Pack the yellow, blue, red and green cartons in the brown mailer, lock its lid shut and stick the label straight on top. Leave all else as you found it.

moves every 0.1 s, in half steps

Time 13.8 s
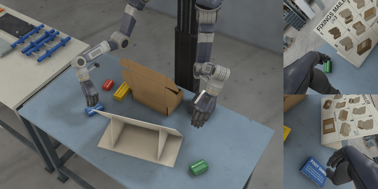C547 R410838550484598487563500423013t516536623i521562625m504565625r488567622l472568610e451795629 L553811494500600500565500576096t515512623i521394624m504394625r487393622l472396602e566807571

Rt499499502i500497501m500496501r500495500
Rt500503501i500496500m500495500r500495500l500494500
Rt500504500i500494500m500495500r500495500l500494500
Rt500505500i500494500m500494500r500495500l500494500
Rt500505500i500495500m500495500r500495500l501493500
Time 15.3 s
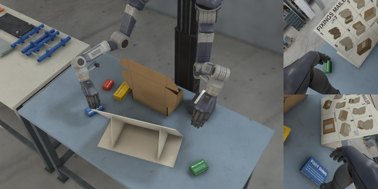C547 R410838550484598487563500423078t515500624i521593625m504593626r487593622l472595607e451795629 L553810494500600500565500576096t515512623i521394624m504394625r487393622l472396602e566807571

Rl500501500
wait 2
R500508503500502500500
R499520502500506500500
R500524503500508500500
R500524503500508500500
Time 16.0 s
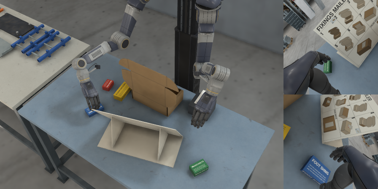C547 R410842550483598488561500420078t515500624i521593625m504593626r487594622l472595607e452795630 L553810494500600500565500576096t515512623i521394624m504394625r487393622l472396602e566807571

R500522503500506500500
R500520503500506500500
R500512503
R500504503
hold
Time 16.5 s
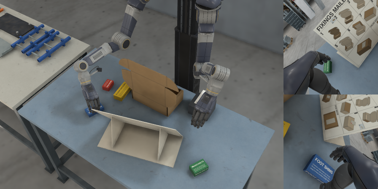C547 R409846550483598489557500418078t515500624i521593625m504593626r487594622l472595607e453796630 L553810494500600500565500576096t515512623i521394624m504394625r487393622l472396602e566807571

hold
R500518503498502499500
R500536503
R499544504
R499540504499500502500
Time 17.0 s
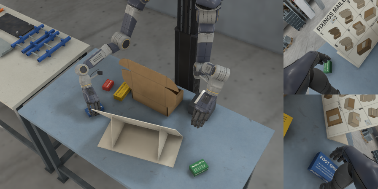C547 R409854550484598488557500418078t515500624i521593625m504593626r487594622l472595607e452796630 L553810494500600500565500576096t515512623i521394624m504394625r487393622l472396602e566807571

R500524503
hold
hold
hold
Rt500505500i500495500m500496499r500497500l500499501
Rt500506500i500494500r500496500l500498501
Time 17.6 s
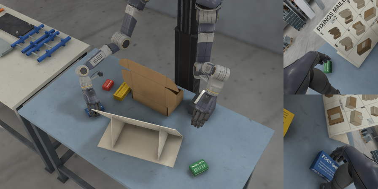C547 R409856550483598487557499418075t515501624i521592625m504591625r487592622l472595607e452796630 L553810494500600500565500576096t515512623i521394624m504394625r487393622l472396602e565807571

Rm500495499l500497501
Rt500506500i500493500m500495500r500496500l500495502
Rt500506500i500493500m500495500r500496500
Rt500506500m500495500r500496500l500493501
Rt500505500i500493500m500495500r500496500l500496500
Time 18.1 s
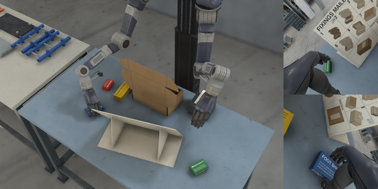C547 R409855550483598487556499417062t514508624i520587625m504584625r487586622l472586610e452796630 L553810494500600500565500576096t515512623i521394624m504394625r487393622l472396602e566807571

R500498506t501505500m500495500r500496500l500497500
R500472506t501505500i501493500m500495500r500495500l500497500
R500438503t500505500i501494500m500495500r500495500l500496500
R500420503t500500501i500495500m500501500r500495500
R502424504t500511499i500494500m500498500r500494500l500494500
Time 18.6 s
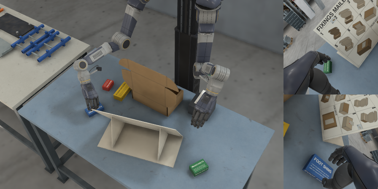C547 R409843550483598488557500418050t515513625i521578625m504579625r488579622l472581609e453797631 L553810494500600500565500576096t515512623i521394624m504394625r487393622l472396602e566807571

R500454503t502524496i499489499m500494499r500494500l500494500
R502484501t500504500i500496501m500495500r500494500l500496500
R502498501t500501501i500497501m500496501r500494500l500496500
Rt499497502i500498501m500496501r500494500l500496500
Ri500495500r500494500l500496500
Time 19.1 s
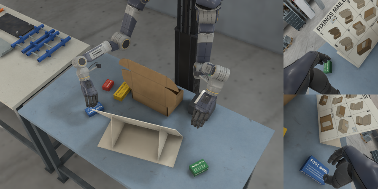C547 R409839550483598488557500418031t515525624i521570626m504572626r488569622l472573610e452796631 L553811494500600500565500576096t515512623i521394624m504394625r487393622l472396602e565807571

R500498503500502500500t500504500i500494500m500494500r500494500l500495500
Rt500505500i500494500m500494500r500494500l500495500
Ri500495500m500494500r500494500l500495500
R502500501t500504500i500494500m500494500r500494500l501494500
Rt500504500i500494500m500494500r500494500l501494500
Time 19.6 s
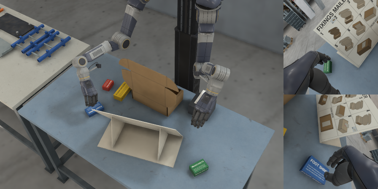C547 R409839550483598488556500417017t515531625i521561626m504563626r488560622l472565610e452796631 L553810494500600500565500576096t515512623i521394624m504394625r487393622l472396602e566807571

Rt500491500i500511500m500509500r500508499l500509500
Rt500481500i500517500m500513500r500517500l500516500
Rt500473500i500525500m500527500r500525500l498523500
Rt500477500i500524500r500526500l500521498
Rm500517499
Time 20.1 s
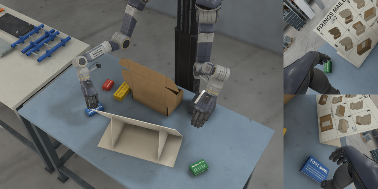C547 R409839550483598488556500417069t515504625i521588626m504588626r487587622l471591609e452796631 L553810494500600500565500576096t515512623i521394624m504394625r487393622l472396602e566807571

Rr500511499l501507497
hold
Rm500501500l500503499
hold
hold
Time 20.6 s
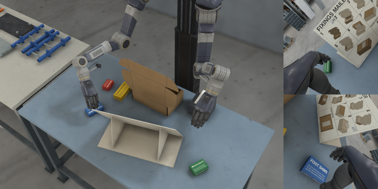C547 R409839550483598488556500417078t515500625i521593626m504593625r487594621l472594607e452796631 L553810494500600500565500576096t515512623i521394624m504394625r487393622l472396602e566807571

R502512504
R502528504
R500534503
R500528503
R500516503
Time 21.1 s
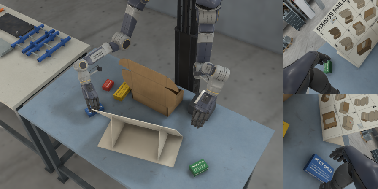C547 R409846550483598488556500417078t515500625i521593626m504593625r487594621l472595607e453797631 L553810494500600500565500576096t515512623i521394624m504394625r487393622l472396602e566807571

hold
hold
hold
R500516503
R500532503
R500538503
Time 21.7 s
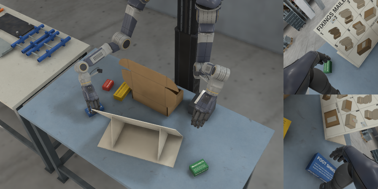C547 R409850550483598488556500417078t515500625i521593626m504593625r487594621l472595607e453797631 L553810494500600500565500576096t515512623i521394624m504394625r487393622l472396602e566807571

R502534501
R503520503
hold
hold
R500498503
